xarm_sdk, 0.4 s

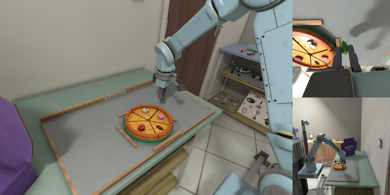R 537 -106 872, 0 0 -100, 21 -98 0, 16. Base. Camera 160 342 1240, 60 -58 -55, -65 -75 8
arm.set_servo_cartesian([536.9, -105.7, 872.1, 179.8, 0.0, 12.0])
arm.set_gripper_position(188)
base.move(0.0, 0.0, 0.0)

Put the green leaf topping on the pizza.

arm.set_servo_cartesian([471.5, -37.2, 872.9, 179.7, 0.4, 10.1])
arm.set_gripper_position(137)
base.move(0.1, -0.2, 0.0)
